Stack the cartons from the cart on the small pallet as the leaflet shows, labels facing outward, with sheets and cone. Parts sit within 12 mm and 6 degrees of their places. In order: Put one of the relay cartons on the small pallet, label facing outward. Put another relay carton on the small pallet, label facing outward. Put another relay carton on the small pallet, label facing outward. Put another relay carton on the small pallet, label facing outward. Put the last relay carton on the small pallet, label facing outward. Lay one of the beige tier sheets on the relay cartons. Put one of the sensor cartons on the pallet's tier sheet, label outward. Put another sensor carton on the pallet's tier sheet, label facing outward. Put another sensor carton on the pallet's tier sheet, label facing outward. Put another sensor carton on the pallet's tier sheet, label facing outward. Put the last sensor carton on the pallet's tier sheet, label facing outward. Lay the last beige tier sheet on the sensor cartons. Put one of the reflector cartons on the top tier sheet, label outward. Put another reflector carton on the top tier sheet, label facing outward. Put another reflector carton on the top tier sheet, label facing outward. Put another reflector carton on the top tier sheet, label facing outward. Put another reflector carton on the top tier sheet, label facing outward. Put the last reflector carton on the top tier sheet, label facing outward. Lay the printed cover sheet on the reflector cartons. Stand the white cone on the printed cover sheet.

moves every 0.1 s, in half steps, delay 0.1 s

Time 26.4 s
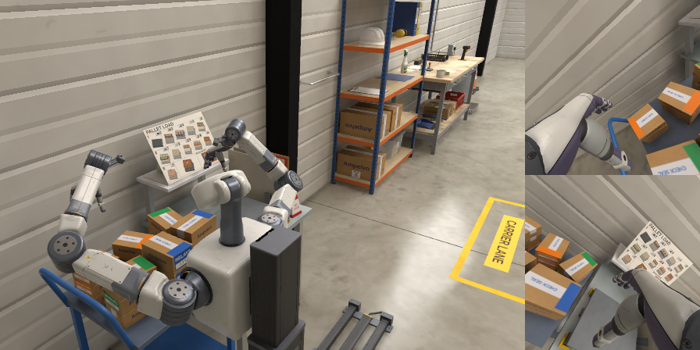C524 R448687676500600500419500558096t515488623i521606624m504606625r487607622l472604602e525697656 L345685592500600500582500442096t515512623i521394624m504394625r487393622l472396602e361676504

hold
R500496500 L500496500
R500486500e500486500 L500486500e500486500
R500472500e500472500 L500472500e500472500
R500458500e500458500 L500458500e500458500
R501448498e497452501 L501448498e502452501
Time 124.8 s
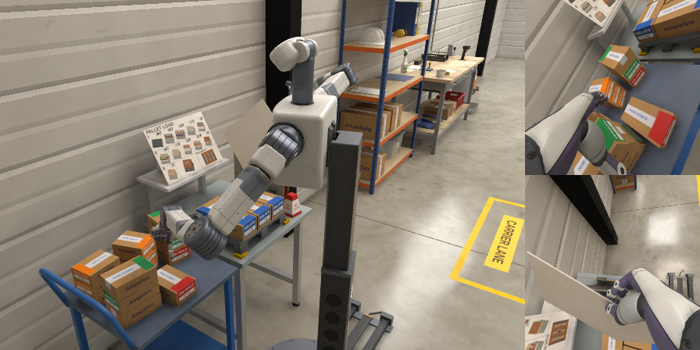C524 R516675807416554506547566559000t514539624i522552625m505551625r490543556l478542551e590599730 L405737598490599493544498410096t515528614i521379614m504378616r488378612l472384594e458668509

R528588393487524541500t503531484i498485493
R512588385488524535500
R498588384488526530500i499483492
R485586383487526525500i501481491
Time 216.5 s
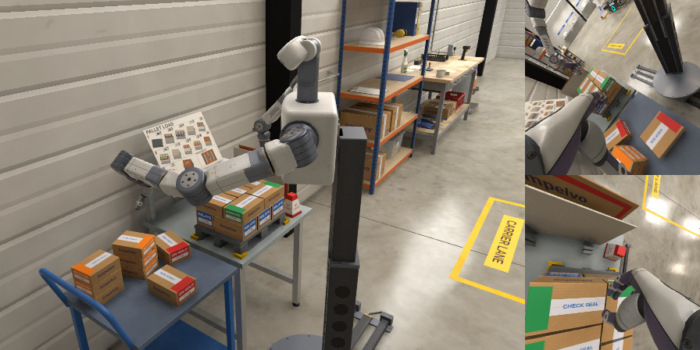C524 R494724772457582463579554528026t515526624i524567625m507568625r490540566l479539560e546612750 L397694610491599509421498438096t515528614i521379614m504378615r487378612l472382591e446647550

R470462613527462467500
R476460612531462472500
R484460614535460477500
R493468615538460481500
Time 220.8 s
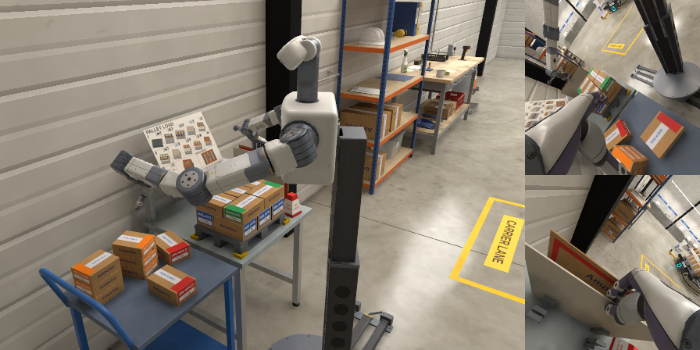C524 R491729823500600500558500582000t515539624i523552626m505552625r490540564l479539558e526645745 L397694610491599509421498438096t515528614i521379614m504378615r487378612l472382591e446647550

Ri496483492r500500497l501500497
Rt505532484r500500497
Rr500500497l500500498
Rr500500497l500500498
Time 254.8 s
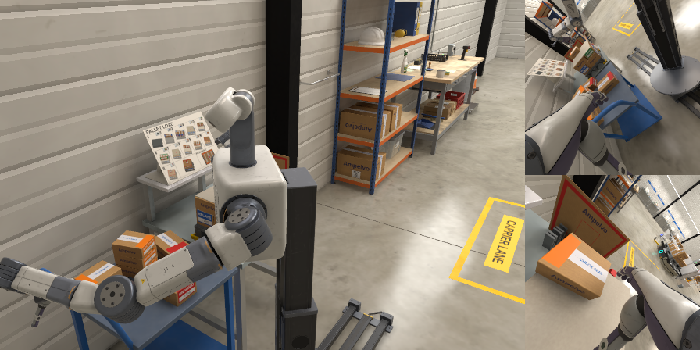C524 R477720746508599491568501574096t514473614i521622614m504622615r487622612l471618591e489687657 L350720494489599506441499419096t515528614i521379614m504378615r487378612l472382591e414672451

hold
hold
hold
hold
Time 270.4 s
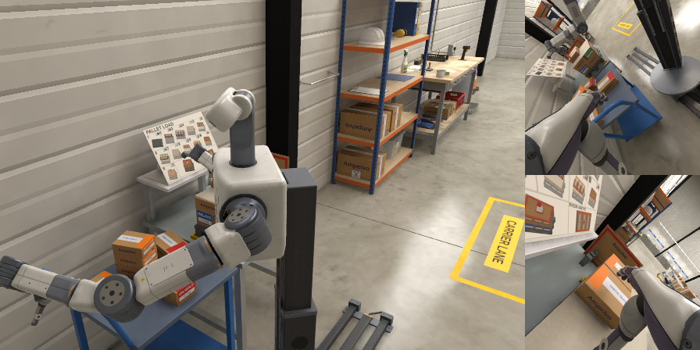C524 R439722733517597514538480590096t514473614i521621614m504622616r487623612l472618591e482700649 L350719495489599506441498419096t515528614i521379614m504378615r487378612l472382591e414672451

R409514400494466501500e497524475
R409516400494466501500e492522479
R409518400494466501500e485520482
R409520400493466500500e482518484
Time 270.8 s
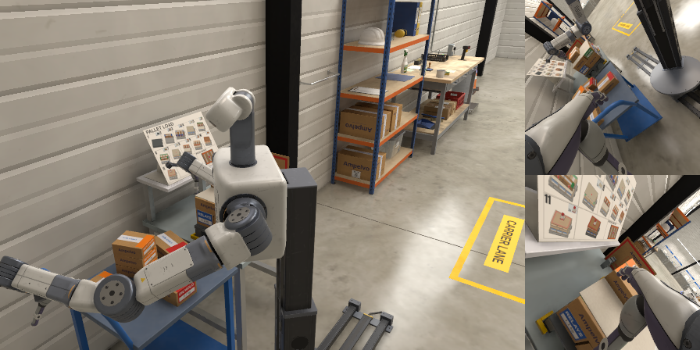C524 R422724713513598515517482597096t514473614i521621614m504622616r487623612l472618591e482705643 L350719495489599506441498419096t515528614i521379614m504378615r487378612l472382591e414672451

R408522401493466500500e476516485
R408522401493468500500e471514487
R410524402493468500500e468512487
R411524401493468500500e462512489
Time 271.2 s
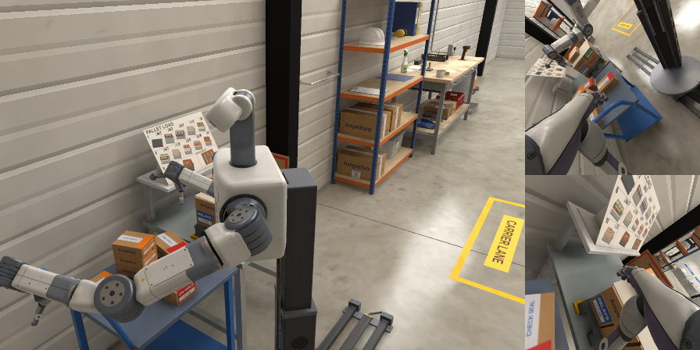C524 R404728693510598514494486599096t514473614i521621614m504622616r487623612l472618591e478708641 L350719495489599506441498419096t515528614i521379614m504378615r487378612l472382591e414672451

R411526401494466499500
R411524403494466499500
R411524403494466499500
R411524403494468499500
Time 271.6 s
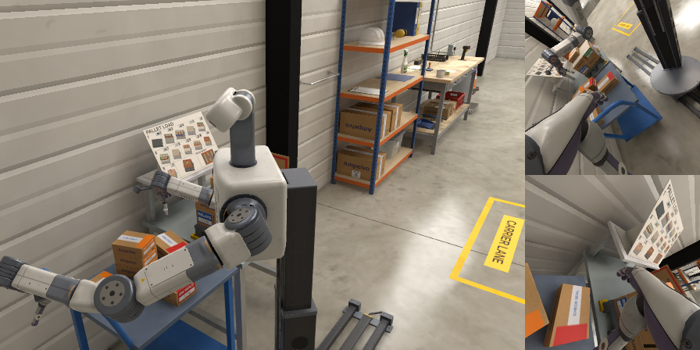C524 R386733674508599513472490595096t514473614i521621614m504622616r487623612l472618591e469710638 L350719495489599506441498419096t515528614i521379614m504378615r487378612l472382591e414672451

R411526401494468499500
R410526402494466499500e439506477
R411528403495466497500e439504477
R413530404495468497500e438504471
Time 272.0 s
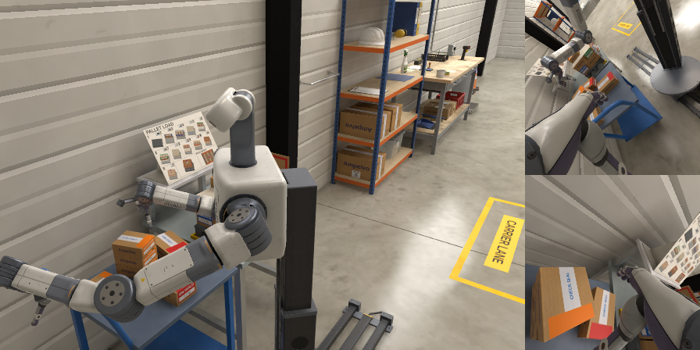C524 R368738654507599511451494587096t514473614i521621614m504622616r487623612l472618591e458712633 L350719495489599506441498419096t515528614i521379614m504378615r487378612l472382591e414672451

R415536405495468497500
R417542407497468498500
R418552408497470498500
R420560409497470498500
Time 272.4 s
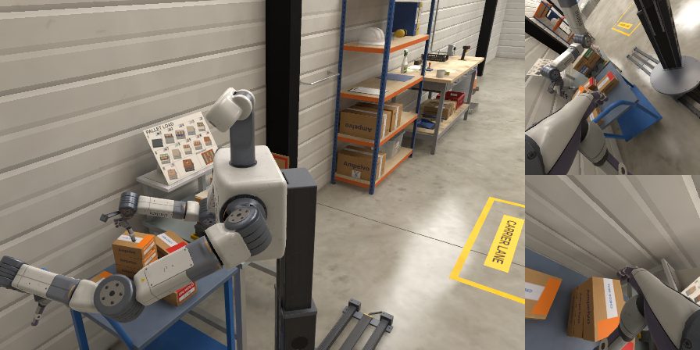C524 R351745636508599510433498574096t514473614i521621614m504622616r487623612l472618591e445713627 L350719495489599506441498419096t515528614i521379614m504378615r487378612l472382591e414672451

R422572412496472500500
R428580418497472501500
R440590430498476499500
R452592445498480499500
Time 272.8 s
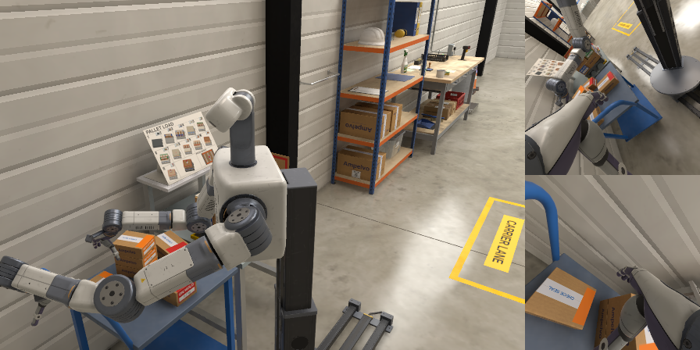C524 R336759618508599509420501560096t514473614i521621614m504622616r487623612l472618591e434713616 L350719495489599506441498419096t515528614i521379614m504378615r487378612l472382591e414672451

R468584464498488499500
R484566481499494502500
R495540492499498502500
hold
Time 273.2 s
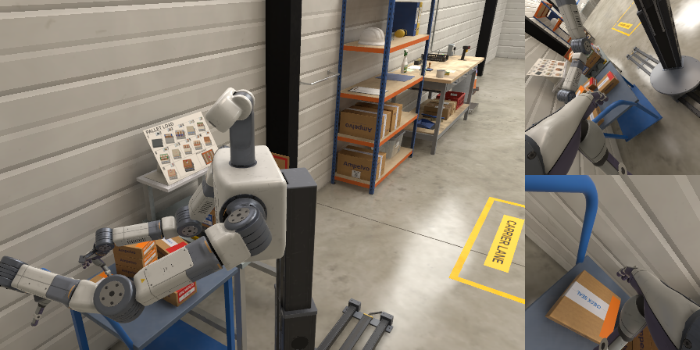C524 R328774610508599510414502551096t514473614i521621614m504622616r487623612l472618591e427712608 L350719494489599506441498419096t515528614i521379614m504378615r487378612l472382591e414672451

hold
hold
hold
R499522502
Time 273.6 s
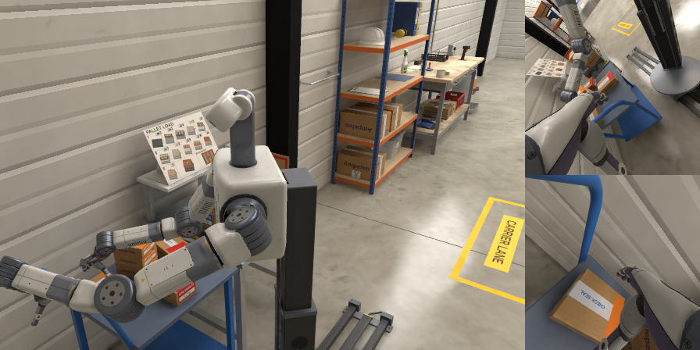C524 R328777610508599509414502551096t514473614i521621614m504622616r487623612l472618591e427712607 L350719495489599506441498419096t515528614i521379614m504378615r487378612l472382591e414672451

R499544502500498500500
R500556500
R499550502
R500548500
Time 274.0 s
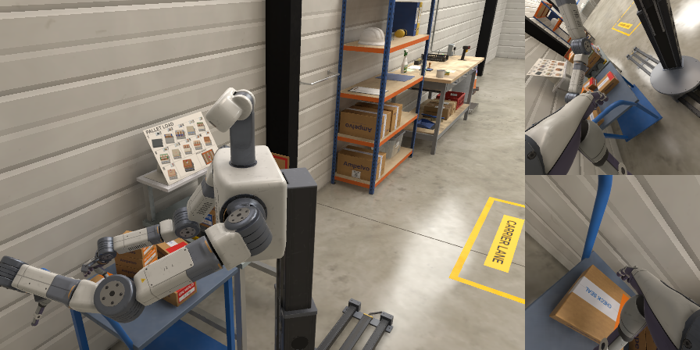C524 R328784610508599509414502550096t514473614i521621614m504622616r487623612l472618591e425712605 L350719495489599506441498419096t515528614i521379614m504378615r487378612l472382591e414672451

R500542500
R500526500
hold
hold
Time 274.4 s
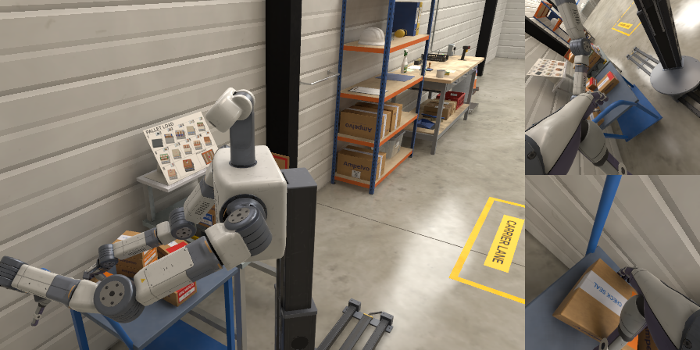C524 R328791610508599509414502550096t514473614i521621614m504622616r487623612l472618591e422711602 L350719494489599506441498419096t515528614i521379614m504378615r487378612l472382591e414672451

Rt501502502i500495504m500495504r500494504l500495504
Rt501505504
Ri500494504m500494504r500494504l500496504
Ri500493504m500494503r500495503l500496504
Rt500501500i501498501m500494503r500495503
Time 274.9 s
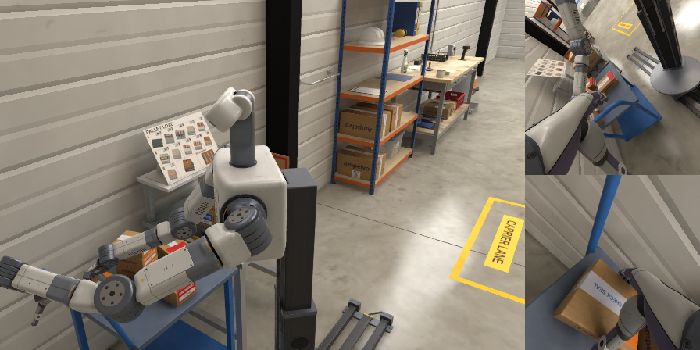C524 R328791610507599509414502550096t515476617i521617618m504617619r487617616l472614595e422711602 L350719495489599506441498419096t515528614i521379614m504378615r487378612l472382591e414672451

Rt500497497m500495503r500495503l500495504
Rm500496503r500495503l500494504
R501502498m500496503r500495503l500492505
Rt500501501i500498501m500499500l500497502
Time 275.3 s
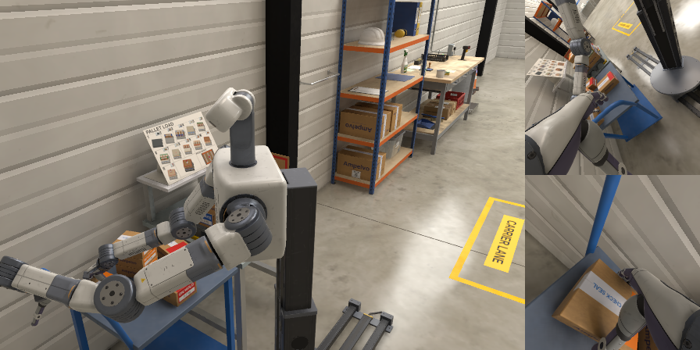C524 R328791610507599509414502550096t515475616i521616618m504611623r487611619l472608600e422711602 L350719495489599506441498419096t515528614i521379614m504378615r487378612l472382591e414672451

Rt500510505i500494503m500498500r500498501
Rt501518507i499489504m500496500r500496501
Rt501523507i499487504m500493500r500495501
Ri499487504m500492501r500494502
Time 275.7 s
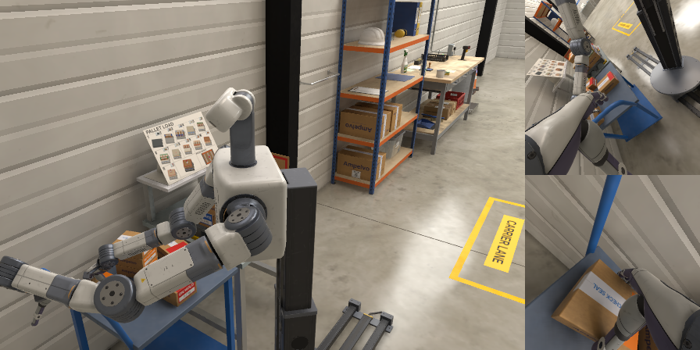C524 R328791610507599509414502550096t514481619i521613620m504610624r487609621l471605602e422711602 L350719495489599506441498419096t515528614i521379614m504378615r487378612l472382591e414672451

Rt500518505i500485505m500490502r501493502l500499501
Rt500517504
Ri500486505r501493502
hold
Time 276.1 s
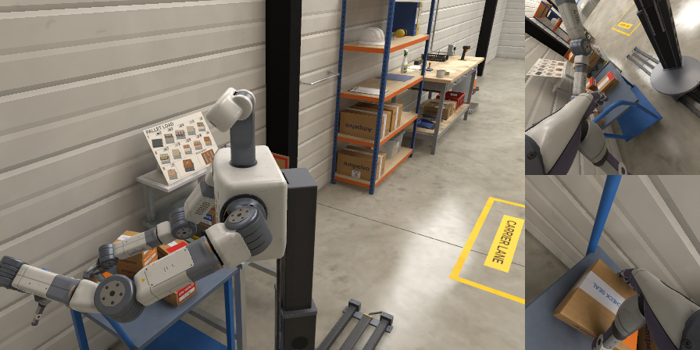C524 R328791610508599509413502550096t515484620i521612620m504609624r487608621l472604603e422711602 L350719494489599506441498419096t515528614i521379614m504378615r487378612l472382591e414672451

hold
R499482502
R502460501502500501500t499516504m500490502r500492502
R509428501502496501500e536512541
R523404500502490501500t495515503m501489501
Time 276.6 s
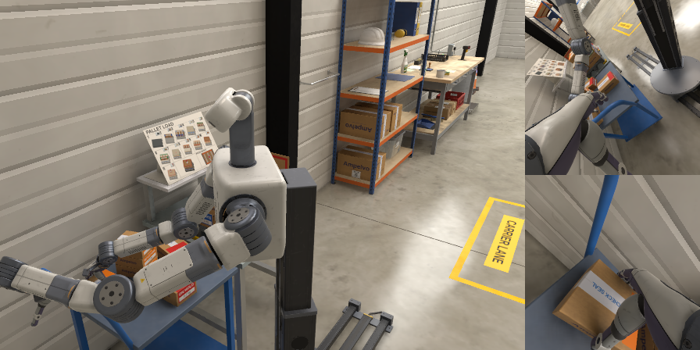C524 R328787610508599509413502550096t517484621i521612620m503609624r487608621l472603603e424712604 L350719495489599506441499419096t515528614i521379614m504378615r487378612l472382591e414672451

R536384499500484500500
R543372498500480500500
R547368503500478500500
R553370509501476498500t494515502r501492502l501500500
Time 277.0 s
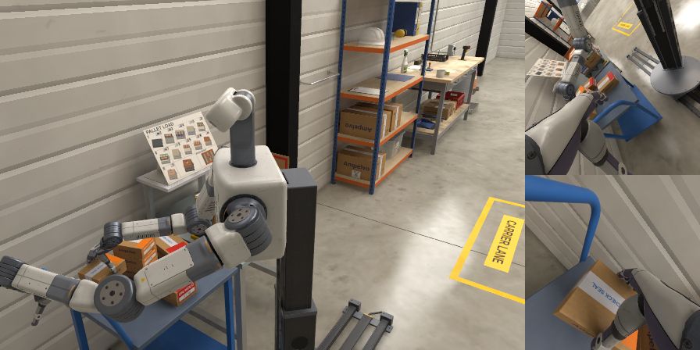C524 R335764610506599511408501540096t516483621i521612620m504609624r487608621l472603603e434714615 L350719495489599506441499419096t515528614i521379614m504378615r487378612l472382591e414672451

R559378522499474497500
R565388535498472499500
R575406558498470499500e563456600
R581420575500468500500
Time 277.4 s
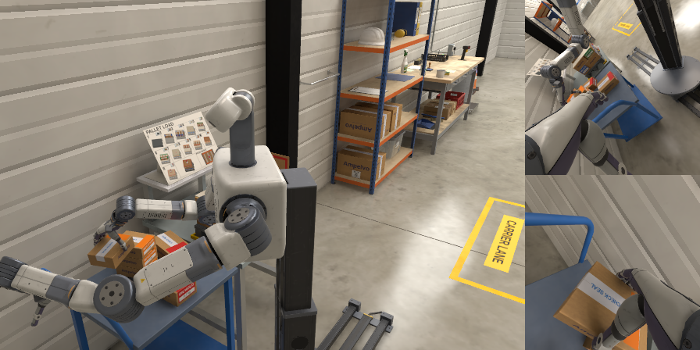C524 R347742614504599511403501523096t515485621i521611621m504609624r487609621l473603603e444711630 L350719494489599506441499419096t515528614i521379614m504378615r487378612l472382591e414672451

R586436593501466498500t494512502i500487504r501491502l499500500
R587450598499464497500
R589460604498464499500
R586466604500466500500t496512503e611440552
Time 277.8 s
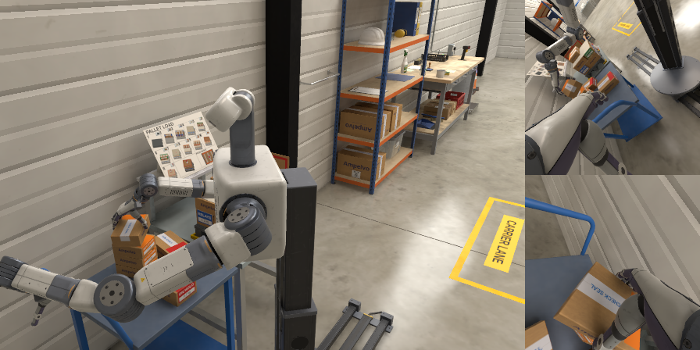C524 R364730632502599512400502500096t514484620i522610621m504609624r488609621l472602603e462699650 L350719495489599506441499419096t515528614i521379614m504378615r487378612l472382591e414672451

R586472609500466500500e607454528
R586476609500466500500
R586480609500468500500
R587482610501468498500
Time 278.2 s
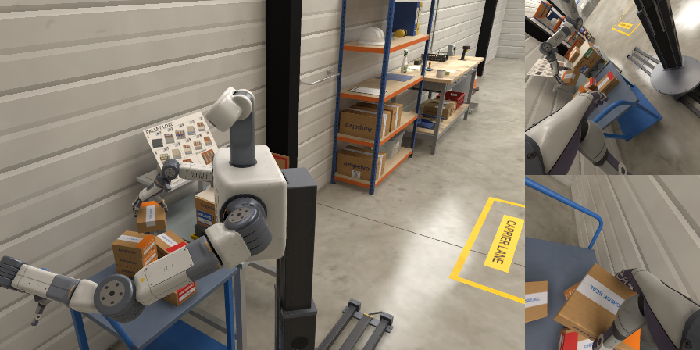C524 R381725653498599512403501477096t513483620i522609621m504608624r488608621l472602604e483689657 L350719495489599506441499419096t515528614i521379614m504378615r487378612l472382591e414672451

R586482609501466498500t498513503i499490503m500490502
R586482609501466498500
R587482610500466500500
R588482608500466500500
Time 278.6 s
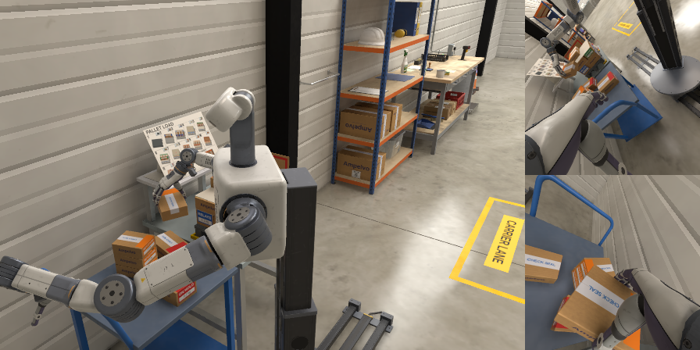C524 R398722675496599511410501455096t514483621i521609621m504608624r488608621l472602604e495684657 L350719495489599506441499419096t515528614i521379614m504378615r487378612l472382591e414672451

R588482608501466498500t498513502r500491503
R587484607501466498500
R587484607501466498500
R587486607501466498500i500489503m501489501r501489503
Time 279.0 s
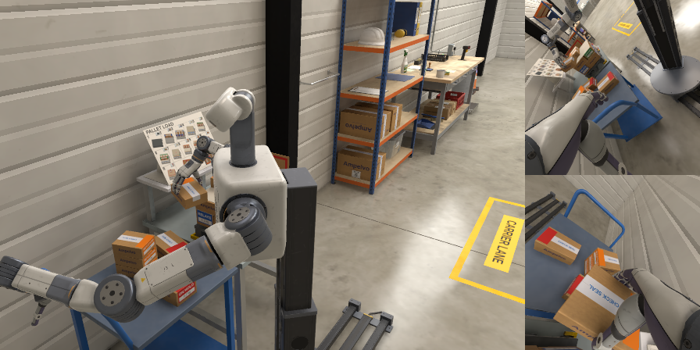C524 R415719696492599510423501436096t516484621i521610621m504608624r487608622l472602604e497680658 L350719495489599506441498419096t515528614i521379614m504378615r487378612l472382591e414672451

R580486599501470498500
R572488589500472496500
R558488571500478496500
R541490551502484497500
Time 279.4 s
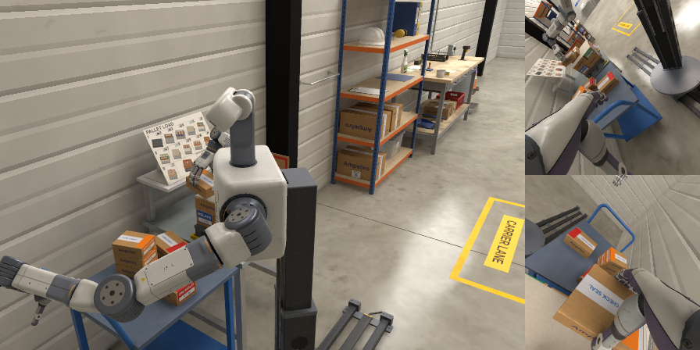C524 R431716715490599508438500422096t516484621i521609621m504608624r487607622l472602604e491672664 L350719495489599506441498419096t515528614i521379614m504378615r487378612l472382591e414672451

R523496528502492497500
R510498511502496497500
hold
R499498497
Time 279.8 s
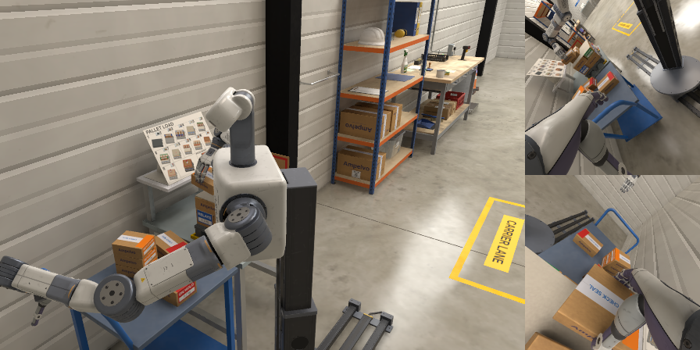C524 R435715720491599508442501418096t516484621i521609621m504608624r487607622l472602604e486667667 L350719495489599506441498419096t515528614i521379614m504378615r487378612l472382591e414672451

Rt495513502i501490503m500489502r501489502
hold
R500508500498500499500
R502524501495498497500
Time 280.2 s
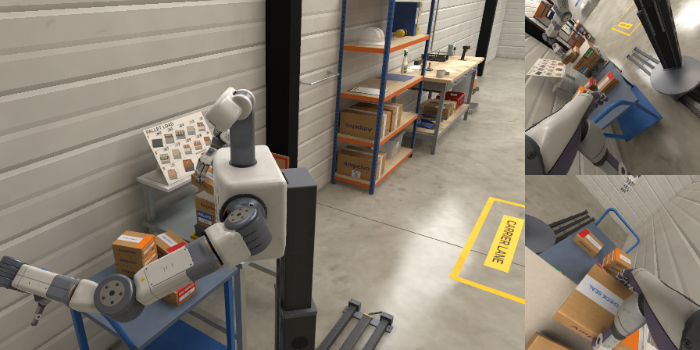C524 R435716720491599509442502418096t516484621i522609621m504608625r488607622l472602604e486667667 L350719495489599506441498419096t515528614i521379614m504378615r487378612l472382591e414672451

R501542503491496492500
R501554503489494491500
R501552503491494492500
R501544503494496494500
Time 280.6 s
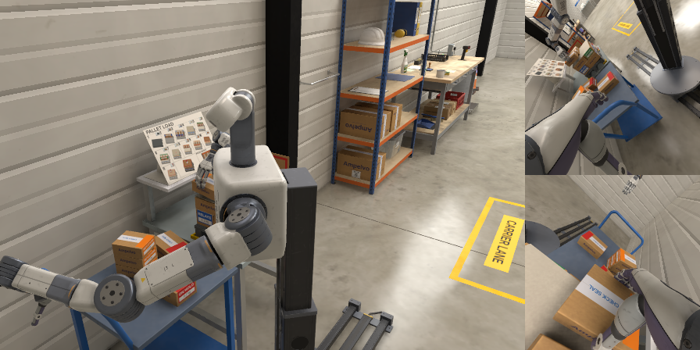C524 R435725720496600502445499417096t516484621i522609621m504608625r488607622l472602604e478667668 L350719495489599506441498419096t515528614i521379614m504378615r487378612l472382591e414672451

R501532503496498495500
R500526500
R500518500t497506502i500495502m500494501r500494502
Rt501500500i500499500m499500500r501500500l500501500
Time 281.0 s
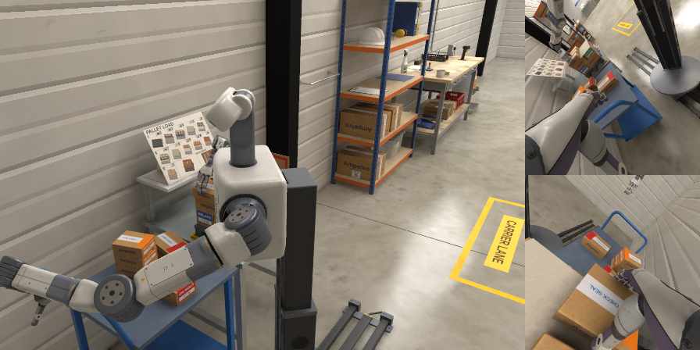C524 R435731720498600499446498416096t516484620i522609621m504608625r488607622l472602604e467666669 L350719495489599506441498419096t515528614i521379614m504378615r487378612l472382591e414672451

Rt500498499i500502499m500502499r500502499l500502499
R502508501t500497498i500504497m500504497r500504498l500503498
Rr500503498
Rt498499499
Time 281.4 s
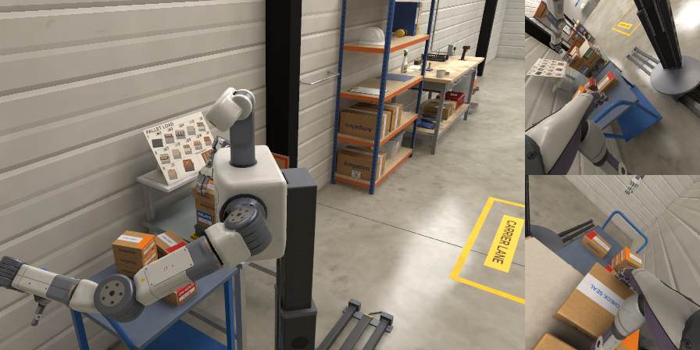C524 R435732720498600499446498416096t516479618i521612619m504610623r487610620l472604603e465666669 L350719495489599506441498419096t515528614i521379614m504378615r487378612l472382591e414672451

Rt500500499i500499501
Rt500501500i500499501m500505498r500505497l500509494
R499500502504500498500t501500500r500505497
R498498499511500493500t502500500
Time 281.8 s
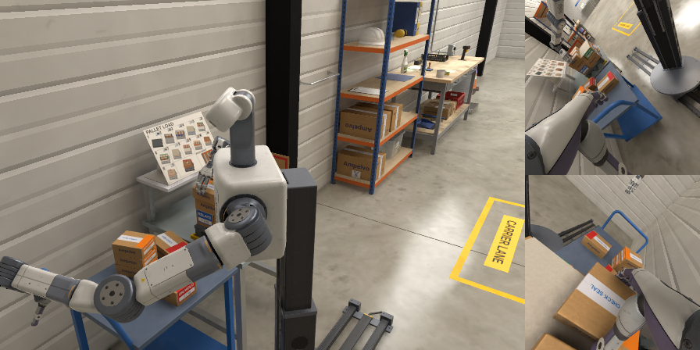C524 R435732720498600499446499416096t516479618i521613619m504614621r488613618l473607600e466666669 L350719494489599506441499419096t515528614i521379614m504378615r487378612l472382591e414672451

R499492497519500488500l499504497e584506497
R501488494523500486500t499500500
R499488497522500488500
R502492504518500490500i500501500
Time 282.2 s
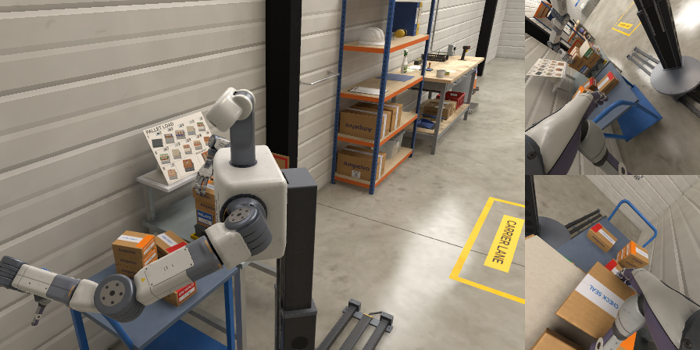C524 R435731720507599512446514417096t516479618i521613619m504616620r487616617l472613596e478667668 L350719495489599506441499419096t515528614i521379614m504378615r487378612l472382591e414672451

R505496515i500502500
R511500523i500501500
R511500523
R508500514
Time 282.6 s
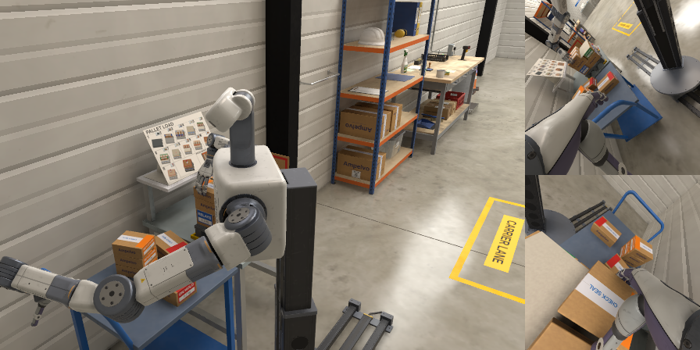C524 R437730723510598518447520418096t515479618i522615619m504616620r487616617l472613596e481666668 L350719494489599506441499419096t515528614i521379614m504378615r487378612l472382591e414672451

R502500504501500498500
hold
hold
Ri499499500
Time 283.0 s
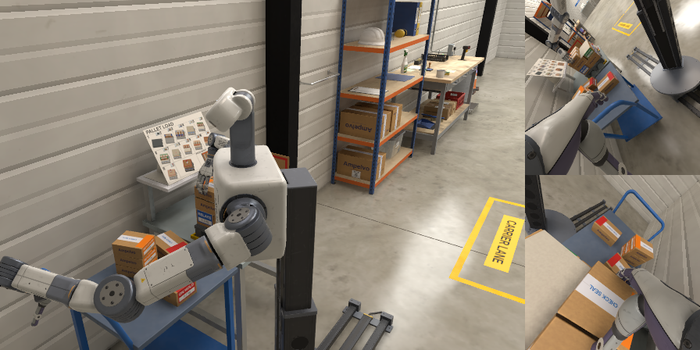C524 R437730724510598518447521418096t515479618i521615619m504616620r487616617l472613596e479666668 L350719494489599506441499419096t515528614i521379614m504378615r487378612l472382591e414672451

hold
R501502503
Ri500498500
hold
Ri500498501
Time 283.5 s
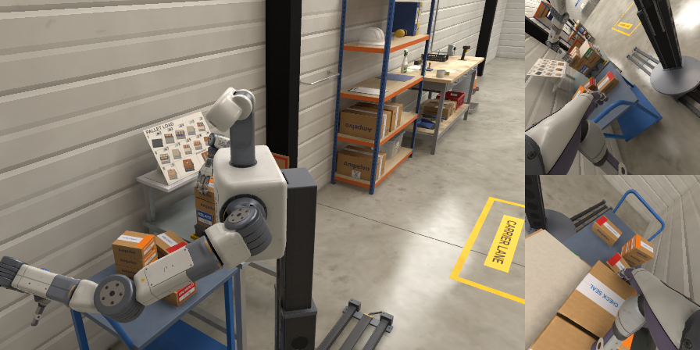C524 R437730725510598518447521418096t515479618i521615618m504616620r487616617l472613596e479666669 L350719494489599506441499419096t515528614i521379614m504378615r487378612l472382591e414672451

hold
hold
R498480496t500494497i500505496m500506495r500506495l500505495
R497460493499500502500i500506495
R497450493497500505500t499495497
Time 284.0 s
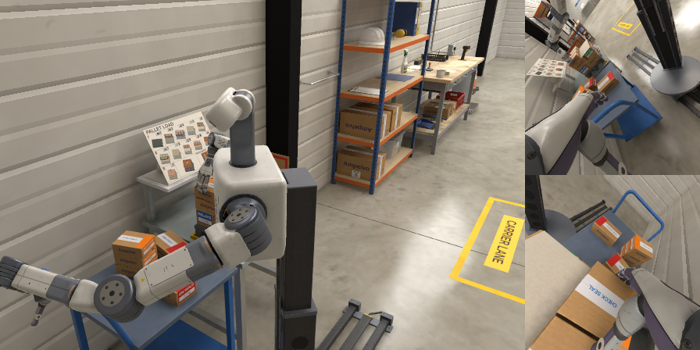C524 R437728724510598518447521418096t515476617i521617617m504619618r487619614l472615595e480665668 L350719495489599506441498419096t515528614i521379614m504378615r487378612l472382591e414672451

R499454497495500509500t499498498i500503499
R500464500492498516500t500499499l499503497
R503476502488498523500
R503484502488500523500
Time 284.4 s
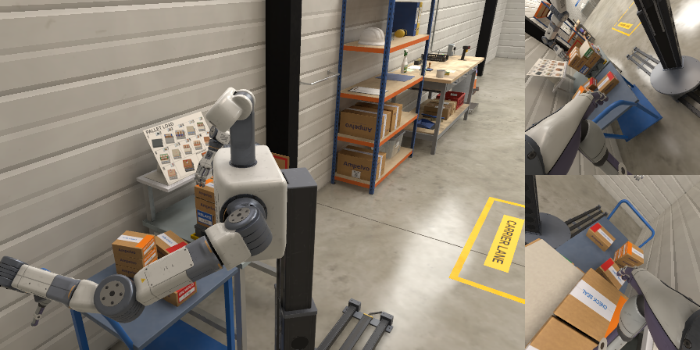C524 R437719723502599514446513417096t515472614i521622614m504622615r487622612l472616594e482664669 L350719494489599506441499419096t515528614i521379614m504378615r487378612l472382591e414672451

R503488502490500520500
hold
hold
hold
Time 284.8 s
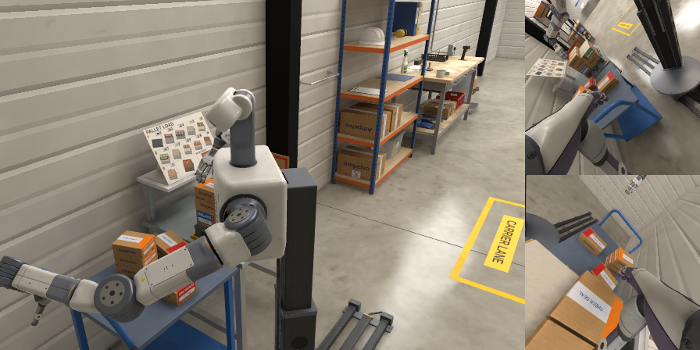C524 R437717724491599509445502416096t515472614i521622614m504622615r487622612l472616593e482664669 L350719495489599506441498419096t515528614i521379614m504378615r487378612l472382591e414672451

hold
hold
B500500495
R500500500499500502500 B500500481
B500500464
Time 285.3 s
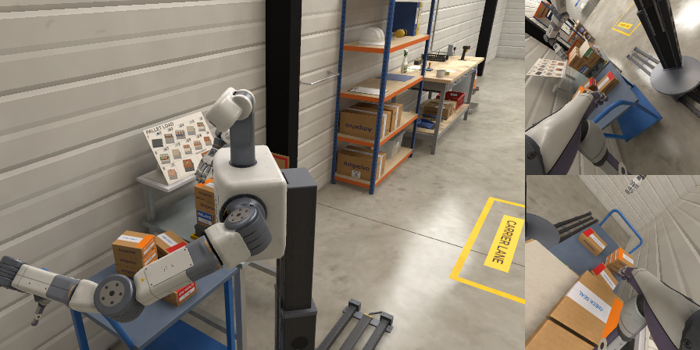C524 R437717724491599509445502417096t515472614i521622614m504622615r487622612l472616593e482664669 L350719495489599506441499419096t515528614i521379614m504378615r487378612l472382591e414672451

B500500455
B499500460
B499500476
hold
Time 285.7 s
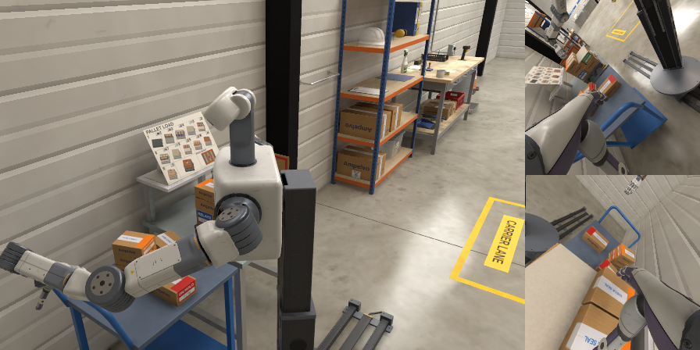C524 R459718729491599509436501423096t515472614i521622614m504622615r487622612l472616593e497664669 L347719512490599507433498426096t515528614i521379614m504378615r487378612l472382591e406672461

hold
hold
hold
hold
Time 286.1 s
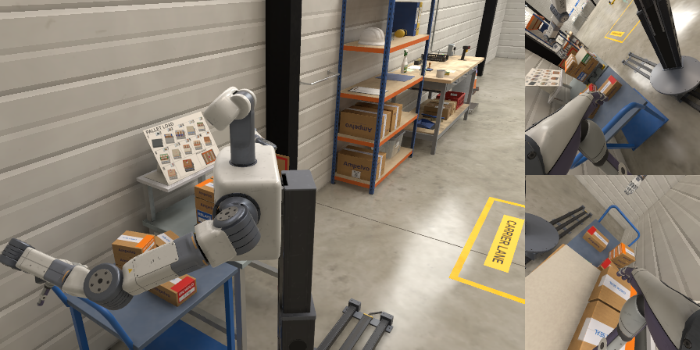C524 R461717729491599509435502424096t515472614i521622614m504622615r487622612l472616593e499664670 L346719513490599507432499427096t515528614i521379614m504378615r487378612l472382591e405672462

hold
hold
hold
R477500491500496500500
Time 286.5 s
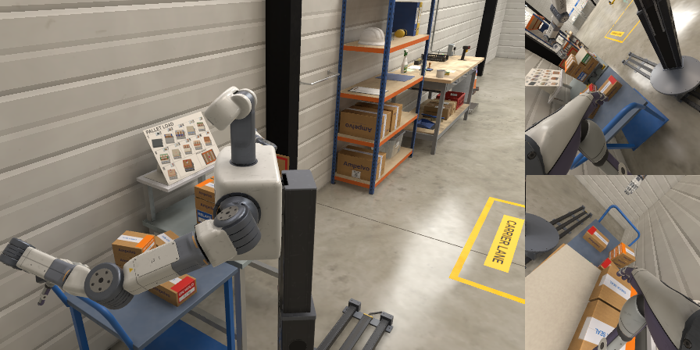C524 R462718730491599509435501424096t515472614i521622614m504622615r487622612l472616593e499664670 L347719514490599507432498427096t515528614i521379614m504378615r487378612l472382591e405672462

R454500483500494500500
R422500473500490500500
R402500465500486500500
R383500457500484500500
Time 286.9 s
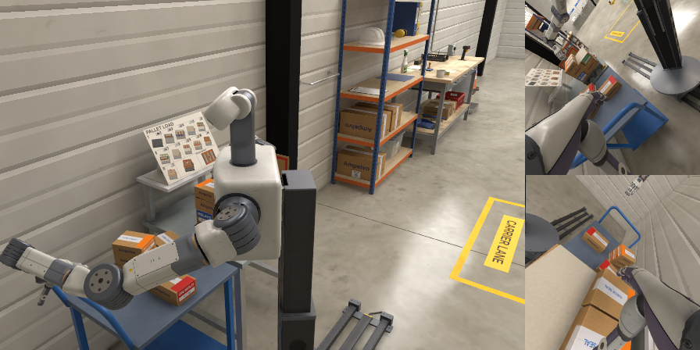C524 R454718727491599509438502422096t515472614i521622614m504622615r487622612l472616593e497666669 L347719514490599507432498427096t515528614i521379614m504378615r487378612l472382591e405672462

R378500451500482500500e458502507
R379500445499484502500e460496508
R381502441499484502500e458492507
R385506434499486502500e458494507
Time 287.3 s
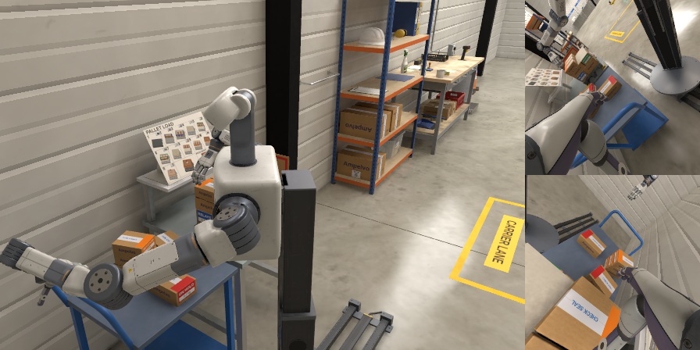C524 R430718718491599508447502415096t515472614i521622614m504622615r487622612l472616593e489667671 L346719513490599507432498427096t515528614i521379614m504378615r487378612l472382591e405672462

R387510428499486502500e455496505
R392518424499488502500e458492503
R396526422499490502500
R400534418499490502500
